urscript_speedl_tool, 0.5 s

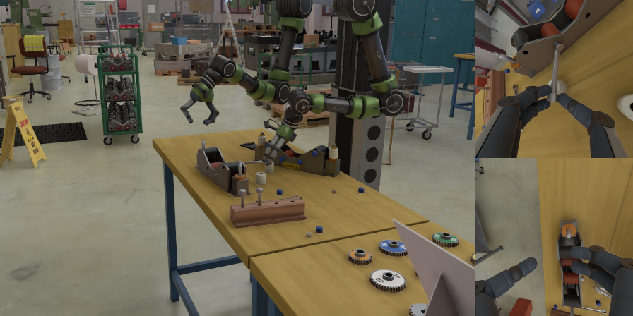R -148 415 1726, -14 98 -11, 88 18 44, 45, tips 0 -31 129, 12 31 131, -12 30 131. L 111 517 1599, -51 73 -45, 10 57 81, 9, tips 0 14 145, 12 -12 146, -12 -12 146. Base. Camera 595, 0 30 95, 100 0 0

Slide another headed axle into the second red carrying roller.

speedl(in_tool([0.000, 0.000, 0.000, 0.00, 0.00, 0.00]), a=5) # right
rq_move(164) # right
set_thumb([0.000, 0.000, 0.000]) # right
set_index([0.000, 0.000, 0.000]) # right
set_middle([0.000, 0.000, 0.000]) # right
speedl(in_tool([0.069, 0.094, -0.004, -0.28, 0.04, -0.67]), a=5) # left
rq_move(255) # left
set_thumb([0.000, 0.000, 0.000]) # left
set_index([0.000, 0.000, 0.000]) # left
set_middle([0.000, 0.000, 0.000]) # left
set_base([0.000, 0.000, 0.000])
